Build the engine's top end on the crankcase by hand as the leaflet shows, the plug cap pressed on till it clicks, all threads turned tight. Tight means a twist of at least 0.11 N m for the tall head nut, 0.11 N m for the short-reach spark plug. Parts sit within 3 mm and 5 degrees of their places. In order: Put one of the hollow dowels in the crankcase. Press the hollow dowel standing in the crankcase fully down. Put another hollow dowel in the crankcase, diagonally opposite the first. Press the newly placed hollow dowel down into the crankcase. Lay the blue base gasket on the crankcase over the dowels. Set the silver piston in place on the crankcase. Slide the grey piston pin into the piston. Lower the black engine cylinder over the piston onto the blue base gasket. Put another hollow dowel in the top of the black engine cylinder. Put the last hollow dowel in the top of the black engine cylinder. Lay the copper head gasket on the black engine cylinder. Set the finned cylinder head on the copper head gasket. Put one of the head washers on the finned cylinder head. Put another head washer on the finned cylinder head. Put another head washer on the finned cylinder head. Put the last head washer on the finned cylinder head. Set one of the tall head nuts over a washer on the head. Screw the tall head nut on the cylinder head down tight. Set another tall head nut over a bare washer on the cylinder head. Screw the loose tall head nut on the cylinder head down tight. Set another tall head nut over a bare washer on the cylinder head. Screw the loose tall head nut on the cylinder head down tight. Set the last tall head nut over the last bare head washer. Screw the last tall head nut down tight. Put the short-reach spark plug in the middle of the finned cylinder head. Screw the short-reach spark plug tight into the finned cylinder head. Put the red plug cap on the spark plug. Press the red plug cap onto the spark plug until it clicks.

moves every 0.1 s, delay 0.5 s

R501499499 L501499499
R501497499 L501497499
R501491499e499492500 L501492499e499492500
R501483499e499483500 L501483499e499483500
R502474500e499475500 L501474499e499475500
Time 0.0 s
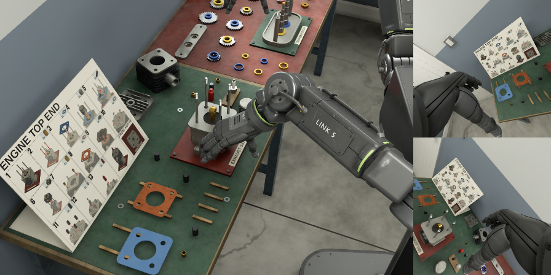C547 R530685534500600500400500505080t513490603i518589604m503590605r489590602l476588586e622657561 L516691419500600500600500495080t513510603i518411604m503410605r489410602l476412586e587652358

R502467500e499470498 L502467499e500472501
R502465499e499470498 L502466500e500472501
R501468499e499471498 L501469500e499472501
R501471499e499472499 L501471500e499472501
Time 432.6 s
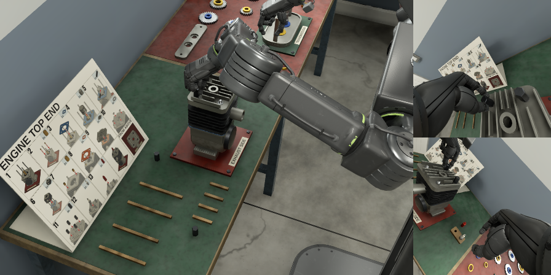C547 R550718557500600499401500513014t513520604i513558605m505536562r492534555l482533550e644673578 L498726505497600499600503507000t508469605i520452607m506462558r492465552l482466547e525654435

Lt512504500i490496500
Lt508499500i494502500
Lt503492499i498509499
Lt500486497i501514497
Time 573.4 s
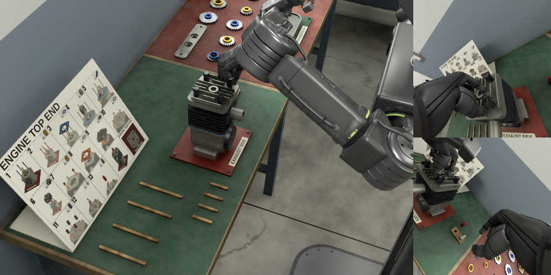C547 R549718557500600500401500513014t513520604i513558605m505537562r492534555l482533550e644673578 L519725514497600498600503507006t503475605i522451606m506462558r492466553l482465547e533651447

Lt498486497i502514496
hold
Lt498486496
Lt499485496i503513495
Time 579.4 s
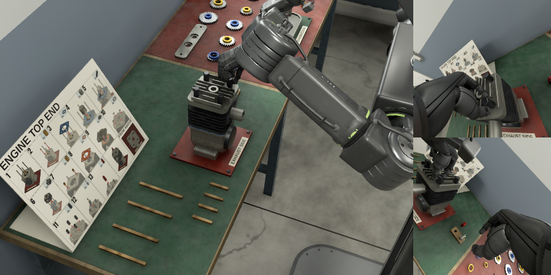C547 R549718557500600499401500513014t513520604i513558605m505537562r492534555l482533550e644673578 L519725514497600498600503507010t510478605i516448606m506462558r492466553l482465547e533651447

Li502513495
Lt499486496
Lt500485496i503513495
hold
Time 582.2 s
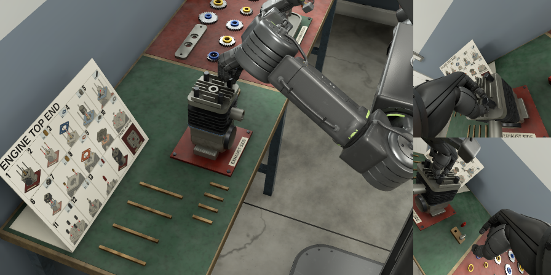C547 R549718557500600500401500513014t513520604i513558605m505537562r492534555l482533550e644673578 L519725514497600498600503507002t507472604i516453606m506462558r492466553l482465547e533651447

Lt497504500i503498499
Lt499504500i502498499
Lt503505500i497495500
Lt508506500i492494500
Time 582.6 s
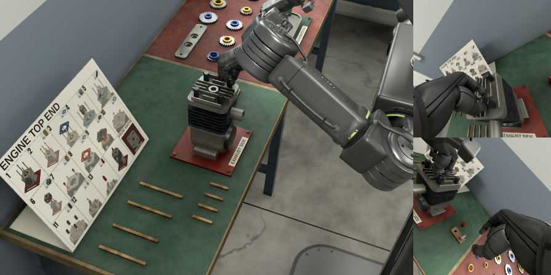C547 R549718557500600500401500513014t513520604i513558605m505537562r492534555l482533550e644673578 L519725514497600499600504507000t504468604i522455606m506462558r492466553l482465547e533651447

Lt511505500i489496500
Lt509501500i493499500
Lt505495499i497506499
Lt502488497i501512497
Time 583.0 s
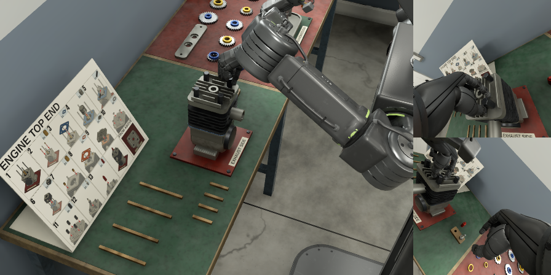C547 R549718557500600499401500513014t513520604i513558605m505537562r492534555l482533550e644673578 L519725514497600498600503507003t502473605i524453606m506462558r492466553l482465547e533651447

Lt501485496i502515496
Lt498487497
Lt498487497
Lt498486496
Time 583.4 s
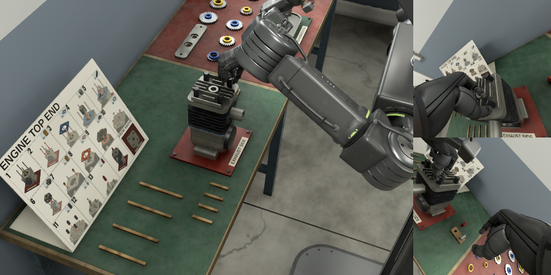C547 R549718557500600500401500513014t513520604i513558605m505537562r492534555l482533550e644673578 L519725514497600499600503507009t513477605i513448606m506462558r492466553l482465547e533651447

Li503513495
Lt499485496
hold
Lt500485497i502514496
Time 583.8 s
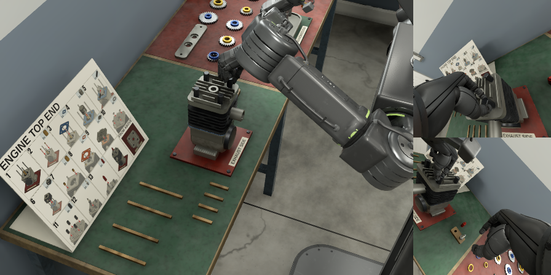C547 R549718557500600499401500513014t513520604i513558605m505537562r492534555l482533550e644673578 L519725514497600499600503507005t512475605i513452606m506462558r492466553l482465547e533651447

Lt501485497
Lt502485497
Lt497498500i503502499
Lt495501499i505499499
Lt496502499i504498499
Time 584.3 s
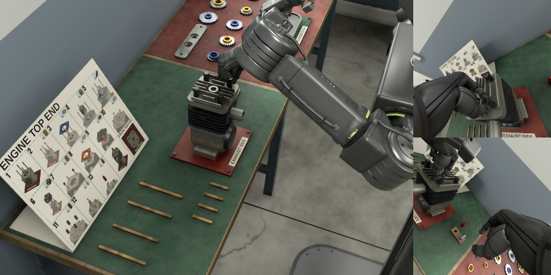C547 R549718557500600500401500513014t513520604i513558605m505537562r492534555l482533550e644673578 L519725514497600499600503507003t509473605i516452606m506462558r492466553l482465547e533651447

Lt500504500i500496500
Lt506506500i494494500
Lt510506500i490495500
Lt510504500i491497500
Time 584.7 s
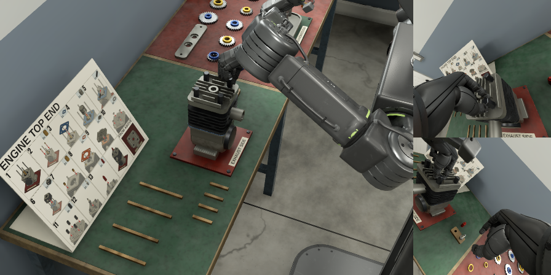C547 R549718557500600499401500513014t513520604i513558605m505537562r492534555l482533550e644673578 L519725514497600499600503507000t505471605i521454607m506462558r492466553l482465547e533651447

Lt506498500i495503500
Lt503490498i499510498
Lt501485497i501515497
Lt498486497i502513496
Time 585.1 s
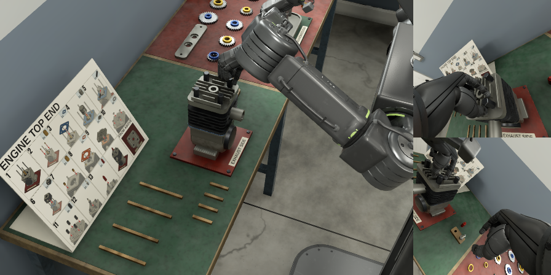C547 R549718557500600500401500513014t513520604i513558605m505537562r492534555l482533550e644673578 L519725514497600498600503507006t504475605i522450606m506462558r492466553l482465547e533651447

L500500499
Li503513495
Lt499486496
hold
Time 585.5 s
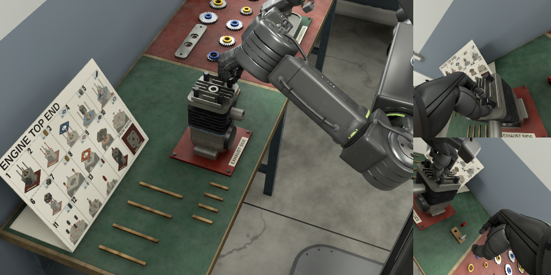C547 R549718557500600500401500513014t513520604i513558605m505537562r492534555l482533550e644673578 L519725514497600498600503507008t513477604i513450606m506462558r492466553l482465547e533651447

L501500498t500485496
Lt501485497i501513496
Lt501485497
Lt502485497
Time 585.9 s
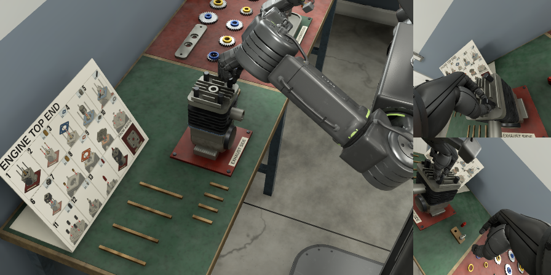C547 R549718557500600499401500513014t513520604i513558605m505537562r492534555l482533550e644673578 L519725514497600499600503507004t511474605i514453606m506462558r492466553l482465547e533651447

Lt497497499i503502499
Lt495500499i505500499
Lt495501499i506499499
Lt498503500i502497500
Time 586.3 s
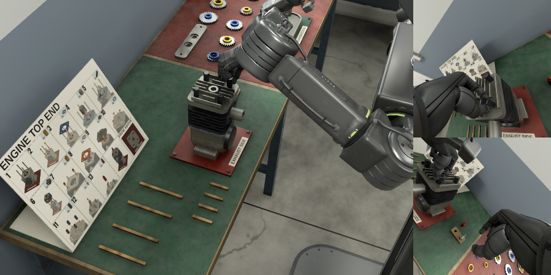C547 R549718557500600499401500513014t513520604i513558605m505537562r492534555l482533550e644673578 L519725514497600499600503507003t508473605i517453606m506462558r492466553l482465547e533651447

Lt504505500i497495500
Lt509506500i491494500
Lt511504500i490496500
Lt508500500i493500500
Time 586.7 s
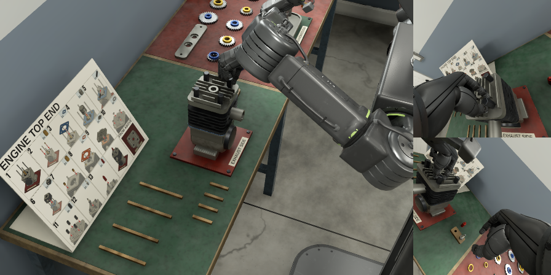C547 R549718557500600499401500513014t513520604i513558605m505537562r492534555l482533550e644673578 L519725514497600498600503507001t504472605i522454606m506462558r492466553l482465547e533651447

Lt504493499i498507499
Lt502487498i501513497
Lt501485497i502514496
Lt498487497i502513496
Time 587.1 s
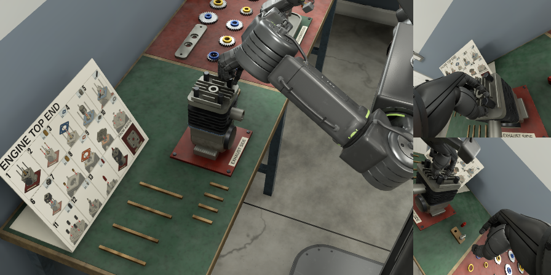C547 R549718557500600500401500513014t513520604i513558605m505537562r492534555l482533550e644673578 L519725514497600498600503507008t506476604i520449606m506462558r492466553l482465547e533651447

Lt498487497i502513496
Lt498486496
Li502513495
Lt500485496
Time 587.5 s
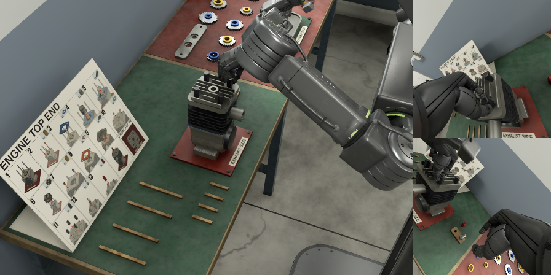C547 R549718557500600500401500513014t513520604i513558605m505537562r492534555l482533550e644673578 L519725514497600498600503507006t514475604i514451606m506462558r492466553l482465547e533651447

Li503513495
Lt501484497i502513496
Li500513496
Li498513495
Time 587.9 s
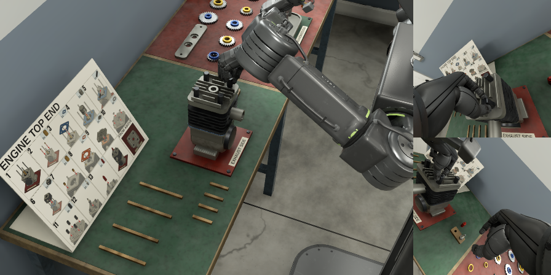C547 R549718557500600499401500513014t513520604i513558605m505537562r492534555l482533550e644673578 L519725514497600499600503507004t511474605i514452606m506462558r492466553l482465547e533651447

Lt497499500i503501500
Lt495501500i505499500
L500500498t496502500i503497500
Lt501504499i499495499
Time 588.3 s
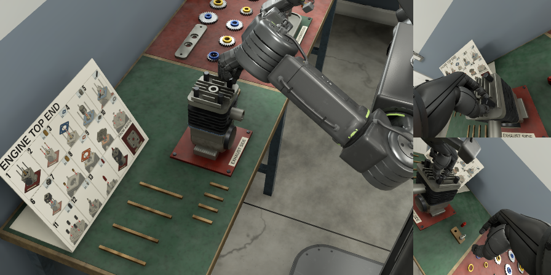C547 R549718557500600500401500513014t513520604i513558605m505537562r492534555l482533550e644673578 L519725514497600499600503507001t507472605i519454606m506462558r492466553l482465547e533651447

Lt507506500i493494500
Lt511506500i490495500
Lt510502500i492498500
Lt506496499i496504499
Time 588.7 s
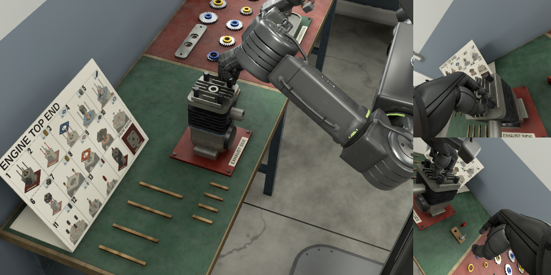C547 R549718557500600499401500513014t513520604i513558605m505537562r492534555l482533550e644673578 L519725514497600499600503507001t503472605i523454606m506462558r492466553l482465547e533651447

Lt502489498i500511498
Lt501485497i502514497
Lt498486496i502513496
hold
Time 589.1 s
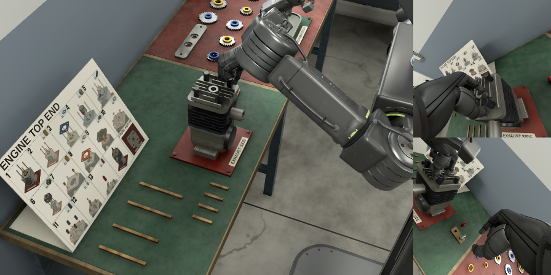C547 R549718557500600500401500513014t513520604i513558605m505537562r492534555l482533550e644673578 L519725514497600498600503507009t509477605i517448606m506462558r492466553l482465547e533651447

Lt498486496i502513495
hold
Lt500485496i503513495
hold
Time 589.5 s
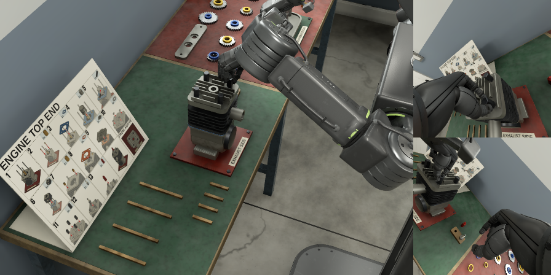C547 R549718557500600500401500513014t513520604i513558605m505537562r492534555l482533550e644673578 L519725514497600498600503507005t514475605i514452606m506462558r492466553l482465547e533651447

Lt500484497i502513496
Li501513496
hold
Lt497497500i503501500
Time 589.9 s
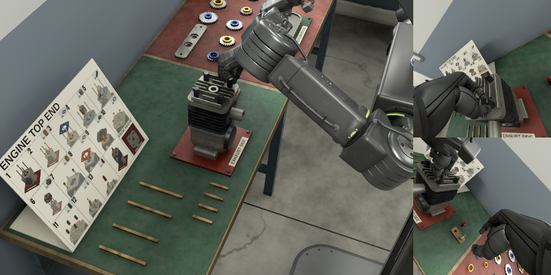C547 R549718557500600499401500513014t513520604i513558605m505537562r492534555l482533550e644673578 L519725514497600498600503507004t511475605i514453606m506462558r492466553l482465547e533651447

Lt496500500i504498500
Lt496501500
Lt499503499i500496499
Lt505506500i496494500
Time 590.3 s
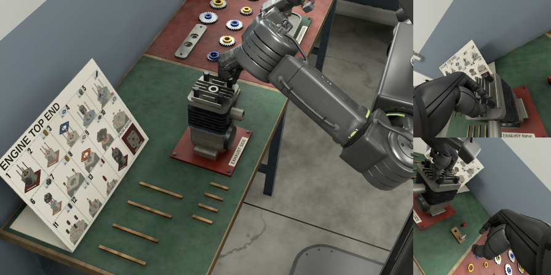C547 R549718557500600499401500513014t513520604i513558605m505537562r492534555l482533550e644673578 L519725514497600499600503507002t507472605i519454606m506462558r492466553l482465547e533651447

Lt510506500i491494500
Lt511504500i491496500
Lt507499499i494502499
Lt503492498i498509498
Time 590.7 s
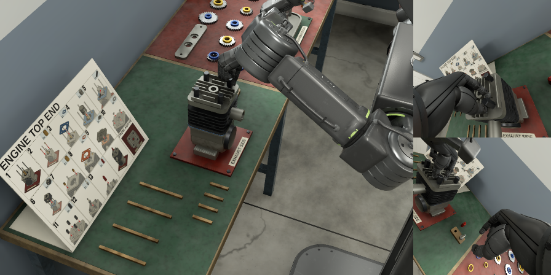C547 R549718557500600500401500513014t513520604i513558605m505537562r492534555l482533550e644673578 L519725514497600499600503507001t502472605i524454606m506462558r492466553l482465547e533651447

Lt501486497i501514497
Lt498486497i502514497
hold
Lt498486497i502513496
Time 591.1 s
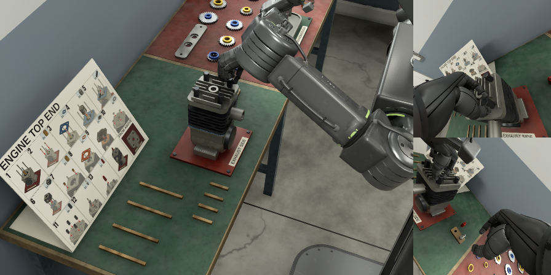C547 R549718557500600500401500513014t513520604i513558605m505537562r492534555l482533550e644673578 L519725514497600498600503507009t509477605i517448606m506462558r492466553l482465547e533651447

Lt499486496i503513495
Lt499485496
Lt500485496i503513495
Lt501484496
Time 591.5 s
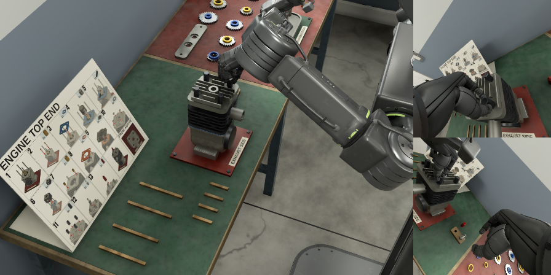C547 R549718557500600500401500513014t513520604i513558605m505537562r492534555l482533550e644673578 L519725514497600499600503507005t513475605i513452606m506462558r492466553l482465547e533651447

Lt502484497
Li500513495
Lt498497500i503502500
Lt496499500i503500500
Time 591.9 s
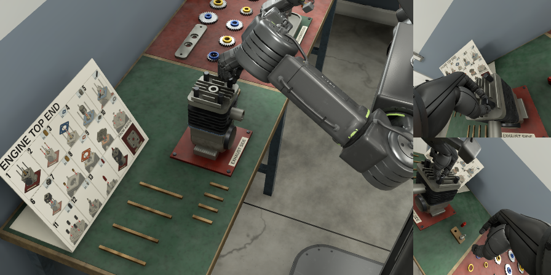C547 R549718557500600499401500513014t513520604i513558605m505537562r492534555l482533550e644673578 L519725514497600499600503507004t510474605i515453606m506462558r492466553l482465547e533651447

Lt495502500i503497500
Lt498502500i502497500
Lt503505500i498495500
Lt508506500i492494500
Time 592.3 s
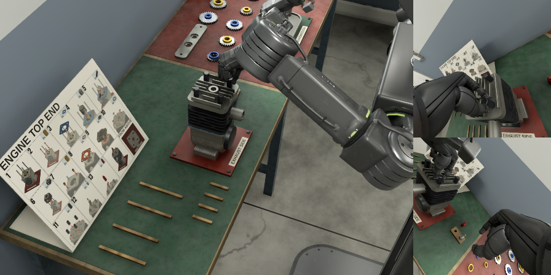C547 R549718557500600499401500513014t513520604i513558605m505537562r492534555l482533550e644673578 L519725514497600499600503507001t506472605i520454606m506462558r492466553l482465547e533651447

Lt511505500i490496500
Lt509501499i493499499
Lt505495499i497506499
Lt502488497i501512497
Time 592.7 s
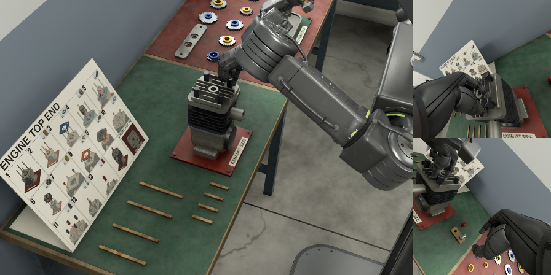C547 R549718557500600500401500513014t513520604i513558605m505537562r492534555l482533550e644673578 L519725514497600498600503507002t502472605i524453606m506462558r492466553l482465547e533651447

Lt501485497i502514497
Lt498486497i502513497
Li501513496
Lt498486496i501513495
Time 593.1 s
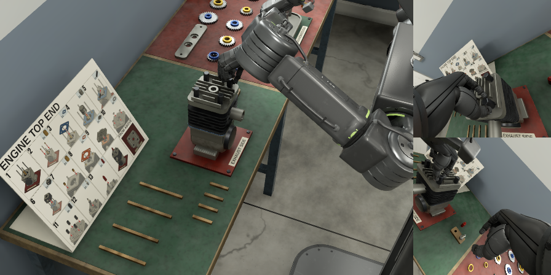C547 R549718557500600500401500513014t513520604i513558605m505537562r492534555l482533550e644673578 L519725514497600498600503507010t511478605i515448606m506462558r492466553l482465547e533651447

Li502513495
Lt499485496i503513495
Lt500484496i503513495
hold
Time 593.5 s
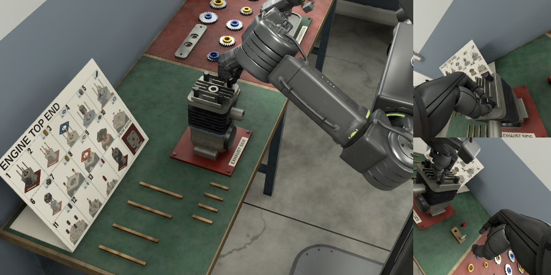C547 R549718557500600500401500513014t513520604i513558605m505537562r492534555l482533550e644673578 L519725514497600499600503507005t513475605i514452606m506462558r492466553l482465547e533651447

Lt502484497
Li500513496
Lt496498500i504501500
Lt494500499i505499499
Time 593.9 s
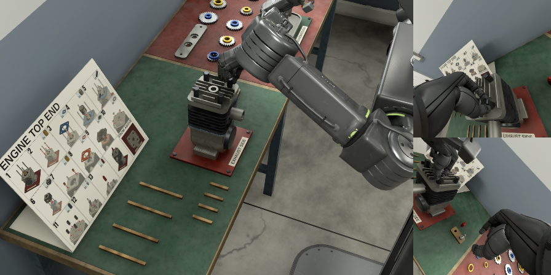C547 R549718557500600499401500513014t513520604i513558605m505537562r492534555l482533550e644673578 L519725514497600499600503507004t510474605i515453606m506462558r492466553l482465547e533651447

Lt495502499i503497499
Lt500504500i500496500
Lt506506500i494494501
Lt511505500i490495500
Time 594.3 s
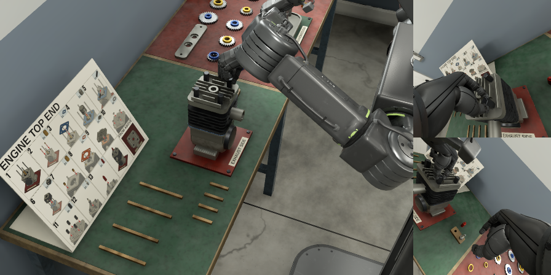C547 R549718557500600499401500513014t513520604i513558605m505537562r492534555l482533550e644673578 L519725514497600499600503507001t507472605i519454606m506462558r492466553l482465547e533651447

Lt511503500i491497500
Lt506498499i495503499
Lt502491498i499510498
Lt501486497i502514497
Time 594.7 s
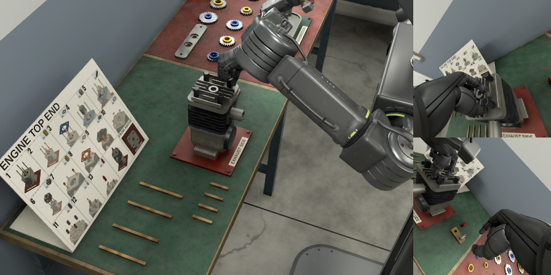C547 R549718557500600500401500513014t513520604i513558605m505537562r492534555l482533550e644673578 L519725514497600498600503507003t502473605i524452605m506462558r492466553l482465547e533651447

Lt498486497i502513497
Li502513496
Lt498486496
Li503513495
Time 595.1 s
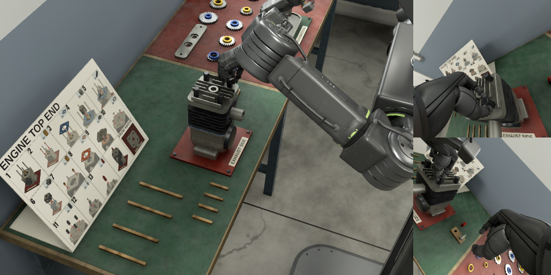C547 R549718557500600500401500513014t513520604i513558605m505537562r492534555l482533550e644673578 L519725514497600498600503507009t514477605i513448606m506462558r492466553l482465547e533651447

Lt499485496
Li503513495
L501500498t501484497
Li501513496
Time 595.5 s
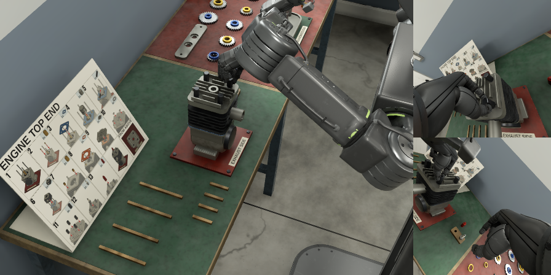C547 R549718557500600499401500513014t513520604i513558605m505537562r492534555l482533550e644673578 L519725514497600499600503507005t512475605i513453606m506462558r492466553l482465547e533651447

Lt503485497
Lt498498500i502502500
Lt496501500i502499500
Lt495502500i503497500
